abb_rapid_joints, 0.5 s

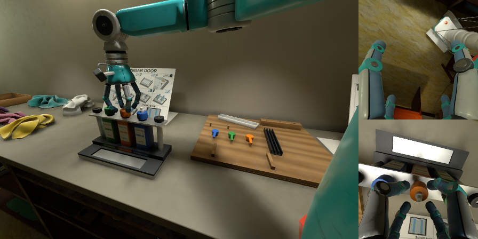R joints 82 47 -79 71 93 -83 48, 567 -252 971, 0 0 -100, 99 -14 0, 42, tips 0 -28 123, 28 0 123, 0 28 123, -28 0 123. L joints 87 78 -45 115 -61 113 -25, 347 300 1218, 0 0 -100, 0 -100 0, 126, tips 0 73 123, 73 0 123, 0 -73 123, -73 0 123. Torso joints 482. Base. Head -46 23. Camera 141 -66 1111, 64 -66 -39, -72 -70 0
T_ROB_R: MoveAbsJ [82.1,47.0,-78.6,70.6,93.4,-83.1,47.7], vmax, fine, tool0;
T_ROB_R: g_MoveTo 41.8;
T_ROB_R: Set_thumb [0.0,-27.7,122.8];
T_ROB_R: Set_index [28.2,0.0,123.4];
T_ROB_R: Set_middle [0.0,27.5,123.1];
T_ROB_R: Set_ring [-27.8,0.0,122.8];
T_ROB_L: MoveAbsJ [87.4,78.3,-44.6,115.1,-61.3,113.2,-24.8], vmax, fine, tool0;
T_ROB_L: g_MoveTo 126.1;
T_ROB_L: Set_thumb [0.0,72.7,123.1];
T_ROB_L: Set_index [72.8,0.0,123.1];
T_ROB_L: Set_middle [0.0,-72.8,123.1];
T_ROB_L: Set_ring [-72.8,0.0,123.1];
Set_torso [481.8];
Set_base [0.0,0.0,0.0];
Set_head [-45.7,23.1];

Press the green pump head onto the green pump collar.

T_ROB_R: MoveAbsJ [83.3,48.5,-77.7,72.1,94.2,-84.8,47.9], vmax, fine, tool0;
T_ROB_R: g_MoveTo 43.1;
T_ROB_R: Set_thumb [0.0,-28.7,122.8];
T_ROB_R: Set_index [28.8,0.0,123.2];
T_ROB_R: Set_middle [0.0,28.0,123.1];
T_ROB_R: Set_ring [-28.5,0.0,123.2];
T_ROB_L: MoveAbsJ [87.4,78.3,-44.5,115.2,-61.2,113.2,-24.7], vmax, fine, tool0;
Set_head [-45.5,23.1];
